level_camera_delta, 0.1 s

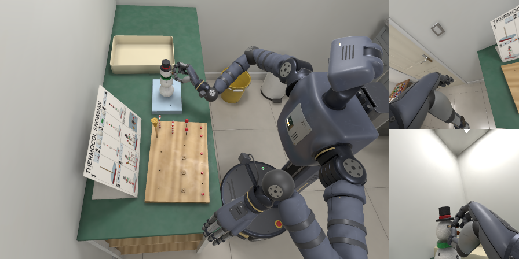R -42 885 909, -97 18 19, -3 -79 62, 1, tips 17 34 106, 19 57 108, 7 44 67, -10 42 60, -22 40 54. L 139 740 170, 0 100 0, 88 0 48, 96, tips 15 12 123, 21 -106 124, 4 -106 125, -13 -107 122, -28 -104 102. Base. Camera 1090, 6 84 54, 100 -7 0

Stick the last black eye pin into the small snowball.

R499500500500502500499t500501499i501497498m500500499l500500500 L500500500 B500500500
